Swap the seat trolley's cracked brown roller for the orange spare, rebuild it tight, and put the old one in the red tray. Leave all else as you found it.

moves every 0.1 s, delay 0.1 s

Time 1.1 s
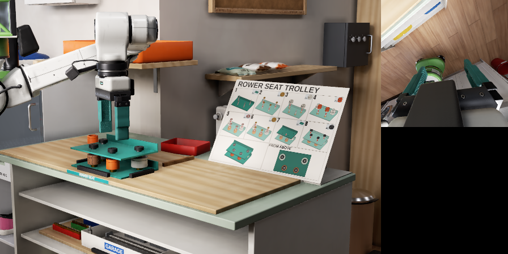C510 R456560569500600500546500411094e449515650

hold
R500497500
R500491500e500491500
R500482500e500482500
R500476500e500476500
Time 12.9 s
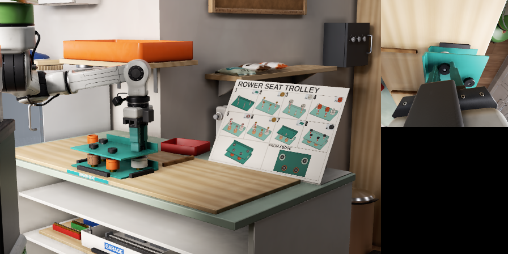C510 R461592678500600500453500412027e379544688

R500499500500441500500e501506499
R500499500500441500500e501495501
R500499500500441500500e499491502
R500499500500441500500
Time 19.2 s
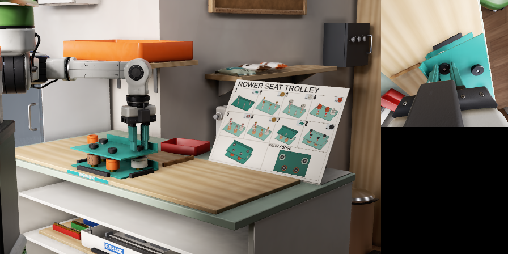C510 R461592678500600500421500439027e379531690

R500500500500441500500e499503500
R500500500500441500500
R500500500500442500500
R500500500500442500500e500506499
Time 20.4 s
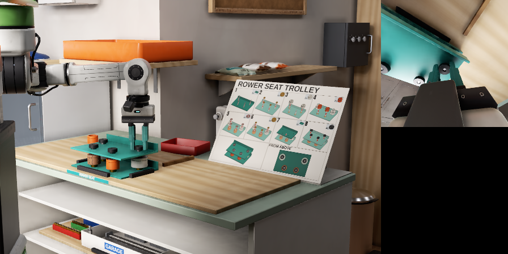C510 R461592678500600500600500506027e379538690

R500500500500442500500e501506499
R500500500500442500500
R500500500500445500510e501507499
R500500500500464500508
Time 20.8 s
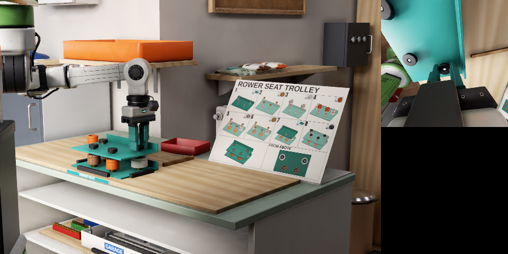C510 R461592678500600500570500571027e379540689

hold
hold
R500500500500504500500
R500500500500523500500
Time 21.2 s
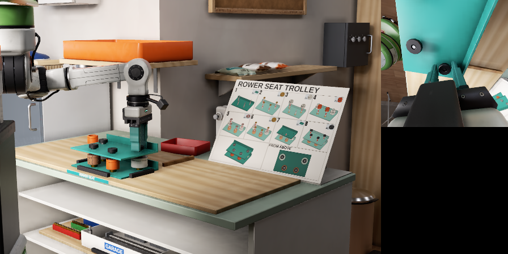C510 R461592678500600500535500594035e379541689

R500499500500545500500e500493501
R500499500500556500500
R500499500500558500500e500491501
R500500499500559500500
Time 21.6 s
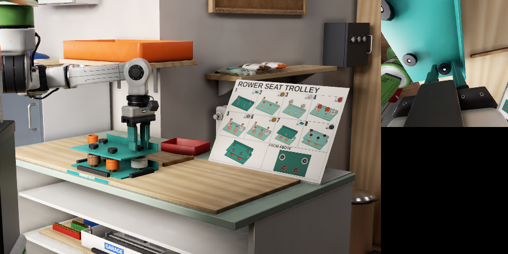C510 R461592678500600500577500563035e379540689

R500500499500559500500e501492501
R500500500500559500500
R500499500500559500500e500492501
R500500500500559500500
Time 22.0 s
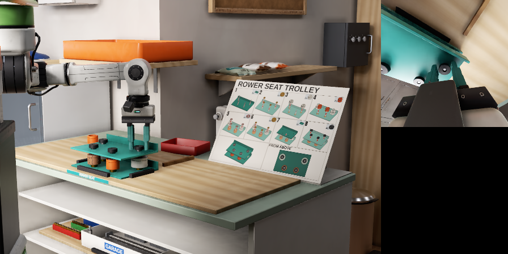C510 R461592678500600500600500495035e379537690

R500500500500559500500
R500499500500558500500e499492501
R500499500500558500500
R500499500500559500500
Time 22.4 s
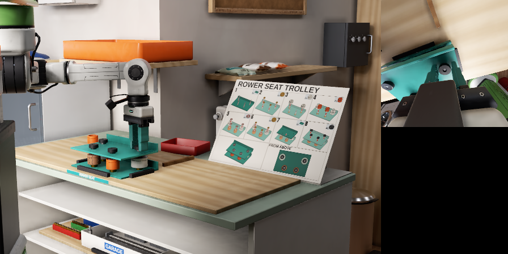C510 R461592678500600500562500421035e379534690

R500500500500559500500e502497500
R500500499501559500500
R500500499501559500500e502494500
R500500500500558500500
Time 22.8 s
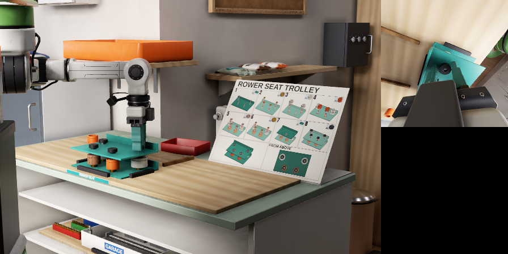C510 R461592678500600500472500404035e379533690

R500499501500558500500e501494500
R500500500500559500500
R500499500500559500500
R500500499500559500500e500496501
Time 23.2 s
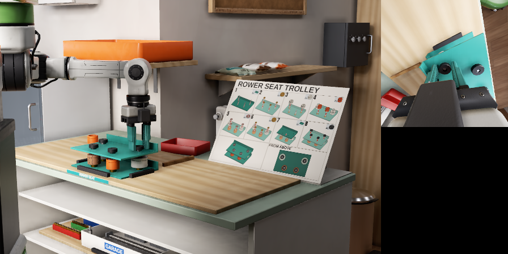C510 R461592678500600500415500448035e379531690

R500500500500558500500
R500499500500558500500e501497500
R500498500500559500500
R500501499500559500500e500497500
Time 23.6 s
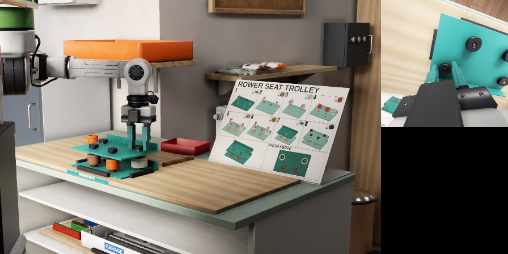C510 R461592678500600500404500529035e379529690

R500502500500555500480
R500499500500535500500
R500499500500514500500
hold
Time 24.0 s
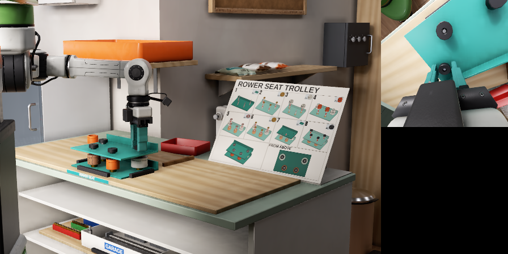C510 R461592678500600500456500590035e379529690

hold
hold
hold
hold
R500499500500476500500e500499500
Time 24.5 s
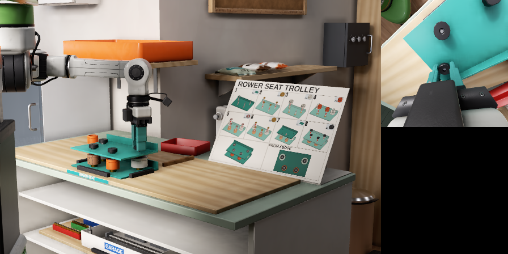C510 R461592678500600500458500591027e379529690

R500499500500453500500
R500499500500442500500e500501500
R500499500500442500500
R500499500500441500500e500501500
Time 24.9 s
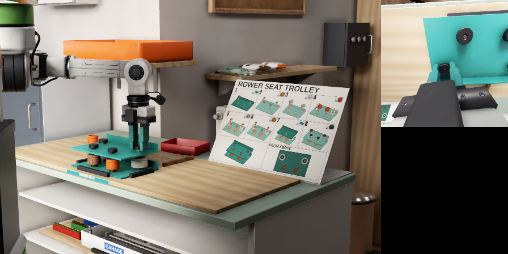C510 R461592678500600500412500548027e379529690

R500499500500441500500
R500499500500441500500e499500500
R500499500500441500500
R500499500500441500500
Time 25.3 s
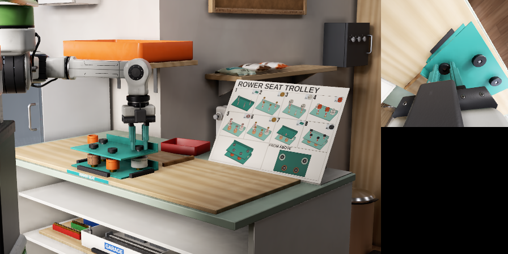C510 R461592678500600500406500466027e379530690

R500499500500441500500e499502500
R500499500500442500500
R500499500500442500500
R500499500500441500500e501505499
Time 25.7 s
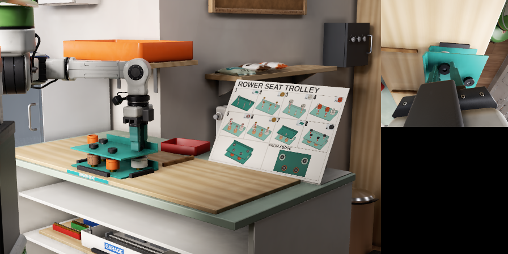C510 R461592678500600500462500407027e379531690

R500499500500441500500
R501499500500441500500e501503500
R500499500500441500500
R500499500500441500500e501502500
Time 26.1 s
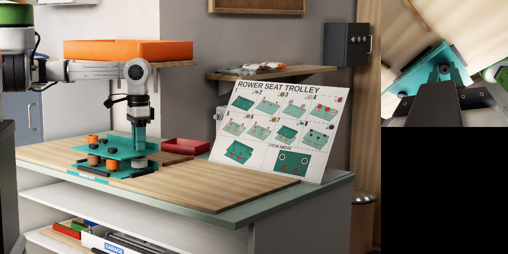C510 R461592678500600500535500406027e379534690

R500499500500441500500
R500499500500441500500
R500499500500441500500e500503500
R500499500500442500500
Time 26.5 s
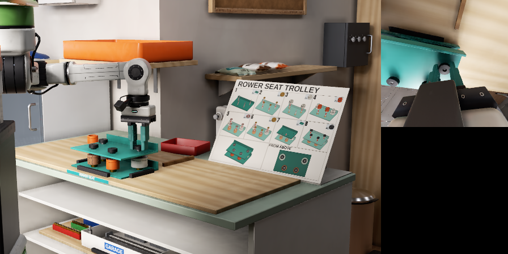C510 R461592678500600500597500474027e379536690

R500499500500442500500
R500499500500441500500e500506499
R500499500500441500500
R500499500500441500500e500506499
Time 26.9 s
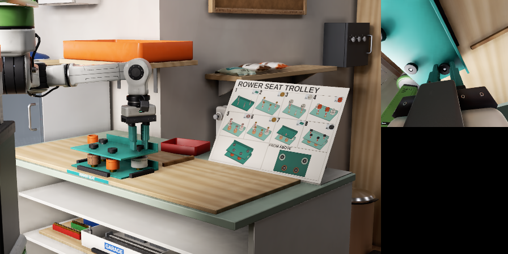C510 R461592678500600500589500546027e379538690

R500499500500445500510
R500499500500465500508
R500499500500486500500
hold
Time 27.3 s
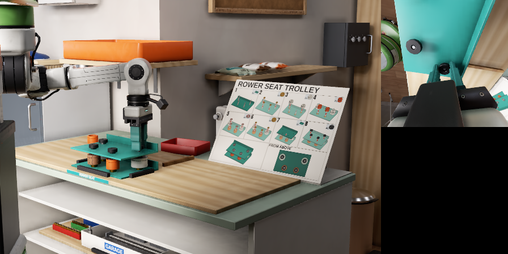C510 R461591678500600500535500594027e380541689

hold
hold
R500500500500504500500
R500500500500524500500e499494501
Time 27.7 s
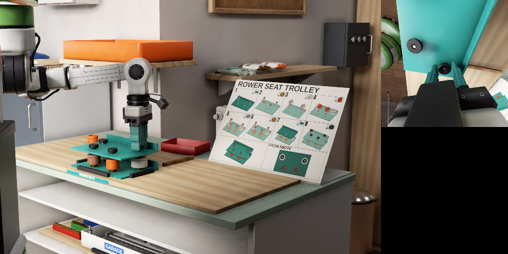C510 R461591678500600500535500594035e379541689

R500500500500545500500
R500499500500556500500
R500500499500558500500e499493501
R500500499500559500500
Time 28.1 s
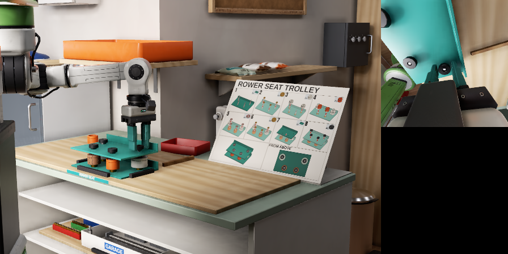C510 R461591678500600500577500563035e379539689

R499500500500559500500e498491501
R500499500500559500500
R500499500500559500500
R500500500500559500500e501495500
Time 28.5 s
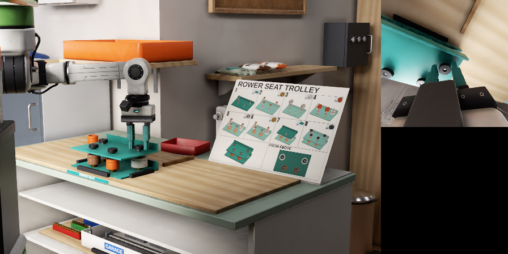C510 R461591678500600500596500474035e379536690

R500500500500558500500
R500499500500558500500
R500500500500559500500e500493501
R500499500500559500500
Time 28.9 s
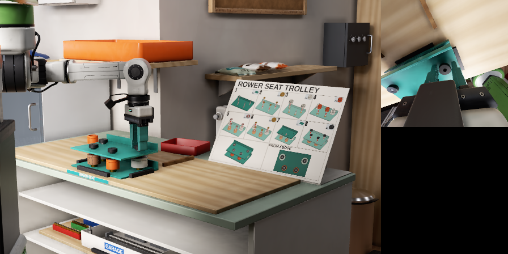C510 R461591678500600500544500410035e379534690

R500499499500559500500
R500499500500558500500e502496500
R500500500501558500500
R500500500501559500500e501495500
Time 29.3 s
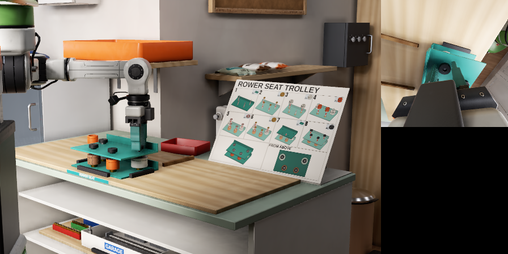C510 R461591678500600499472500404035e379532690

R500500499500559500500
R500500500500559500500e500495501
R500500500500559500500
R500499500500559500500e501497500
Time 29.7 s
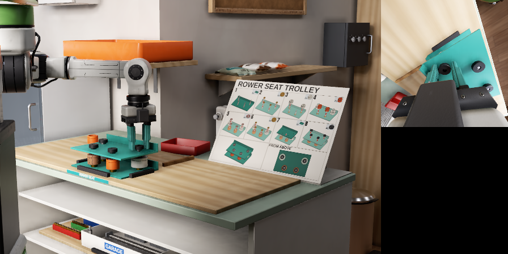C510 R461592678500600500406500467035e379530690

R500498500500558500500
R500501500500558500500e501496500
R500501500500559500500
R500499500500559500500e500497500
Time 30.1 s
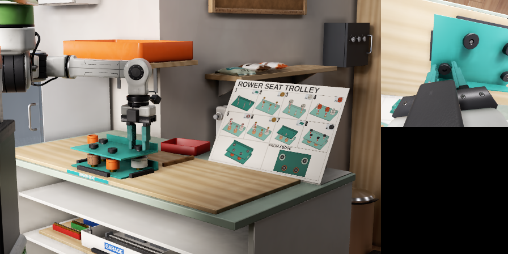C510 R461592678500600500413500548035e379529690

R500499499500555500480
R500500499500535500500
hold
R500499500500502500500
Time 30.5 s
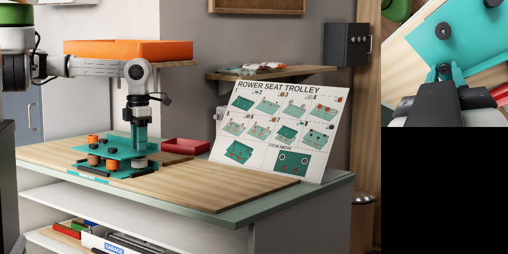C510 R461591678500600500456500590035e379529690

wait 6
R500499500
hold
hold
R500498500500477500500e500499500
R500498500500453500500e500500500
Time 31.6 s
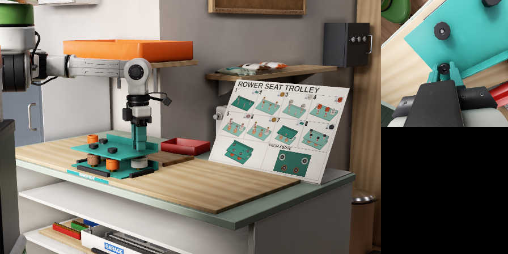C510 R461591678500600500455500590027e379529690

R500498500500442500500e500501500
R500498500500441500500e500501500
R500498500500441500500
R500498500500441500500e500502500
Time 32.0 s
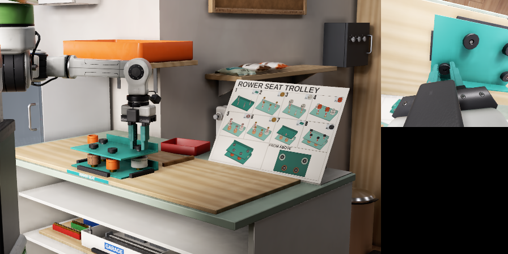C510 R461591678500600500404500528027e379529690

R500498500500441500500
R500498500500442500500e500501500
R500498500500442500500
R500498500500441500500e499500500
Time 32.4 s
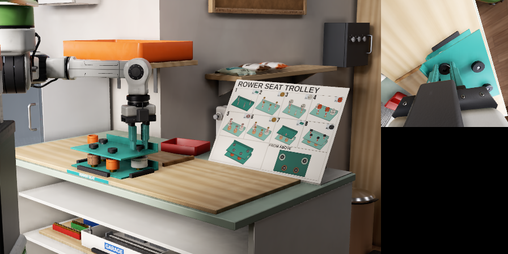C510 R461591678500600500415500448027e379531690

R500498500500441500500
R500498500500441500500e499500500
R500498500500441500500
R500498500500441500500
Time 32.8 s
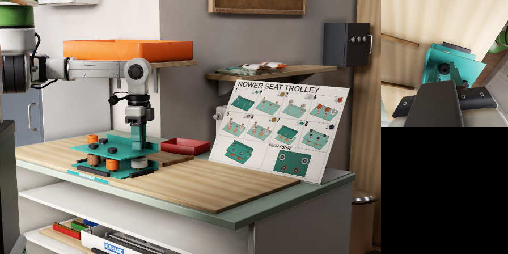C510 R461591678500600500483500401027e379532690

R500498500500441500500e500502500
R500498500500441500500
R500498500500442500500
R500498500500442500500e499503500
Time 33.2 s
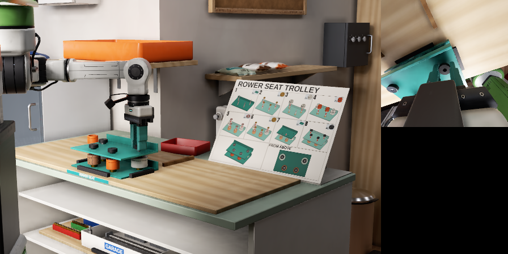C510 R461591678500600500563500422027e379533690

R500498500500441500500
R500498500500441500500
R500498500500441500500e501505499
R500498500500441500500
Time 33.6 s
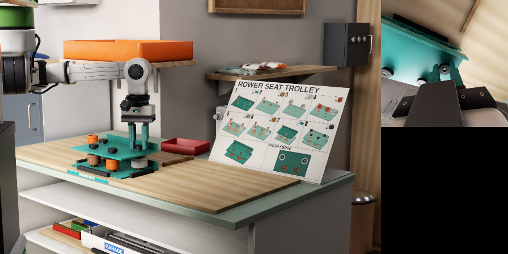C510 R461591678500600500599500484027e379536690

R500498500500441500500e499502500
R500498500500441500500
R500498500500441500500
R500498500500445500510e500506499
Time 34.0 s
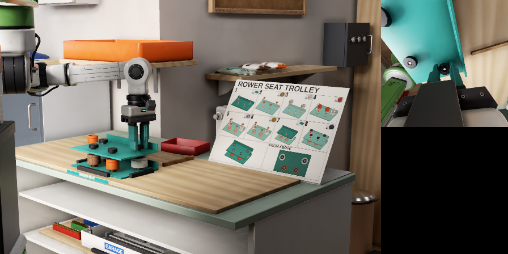C510 R461591678500600500570500572027e379538690

R500498500500465500508
hold
R500498500500498500500
hold
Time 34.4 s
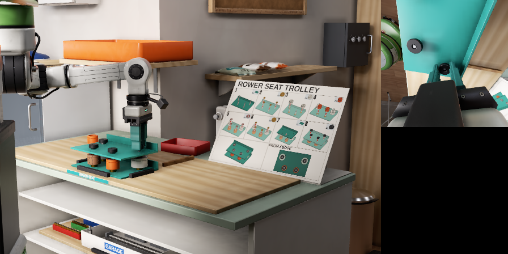C510 R461591678500600500535500594030e379539689

hold
R500500500500504500500
R500500500500524500500
R500500500500545500500e499494501
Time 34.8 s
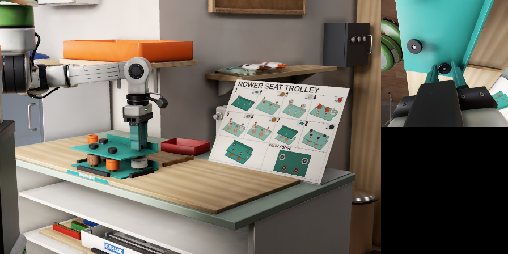C510 R461591678500600500540500592035e379539689

R500500499500557500500
R500500499500559500500e499492501
R500500500500559500500
R500499500500559500500
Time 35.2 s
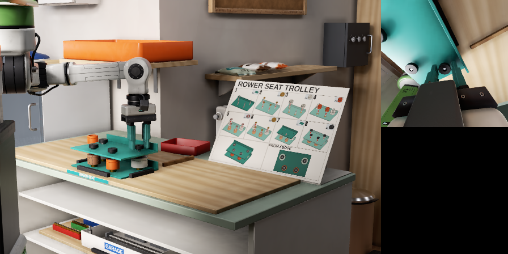C510 R461591678500600500594500535035e379537690

R500500500500560500500e499492501
R500499500500560500500
R499499500500560500500
R500500500500559500500e501497500
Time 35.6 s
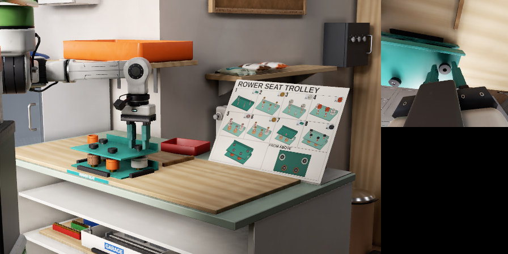C510 R461591678500600500592500462035e379534690

R500500500500559500500
R500499500500559500500e501494500
R500500499500560500500
R500500499501560500500e500493501
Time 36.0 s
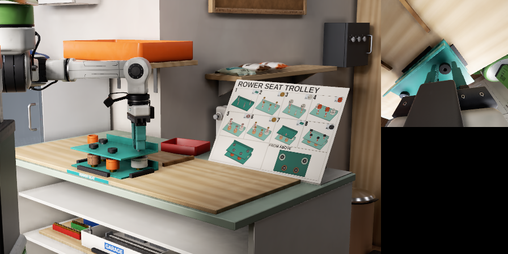C510 R461591678500600500522500402035e379533690

R500500500500560500500
R500498500500559500500
R500499500500559500500e501495500
R500501500500559500500
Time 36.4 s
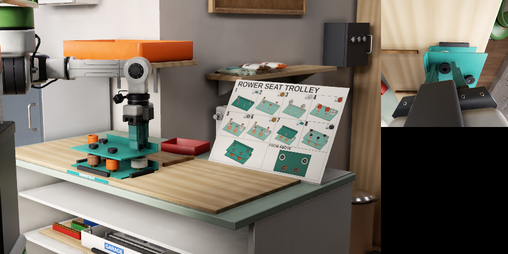C510 R461591678500600500440500420035e379531690

R500500500500560500500
R500500500500560500500e501497500
R500499500500559500500
R500499500500555499480e500495500
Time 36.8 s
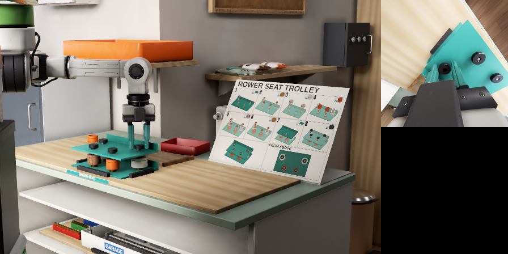C510 R461591678500600500400500493035e379530690

R500500499500536499500
hold
R500499500500502500500
hold
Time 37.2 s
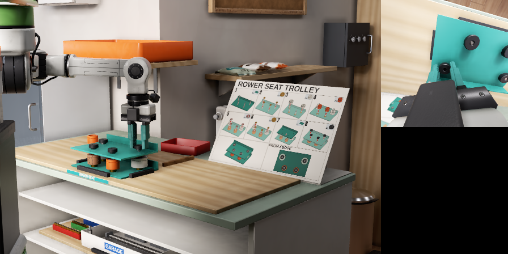C510 R461591678500600500406500535028e379529690

hold
R500500500500496500500
R500500500500478500500
R500500500500457500500
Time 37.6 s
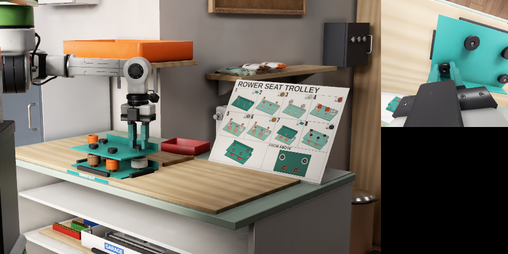C510 R461591678500600500404500530027e379529690

R500500500500446500500e500502500
R500499500500444500500
R500499500500444500500e500501500
R500499500500444500500
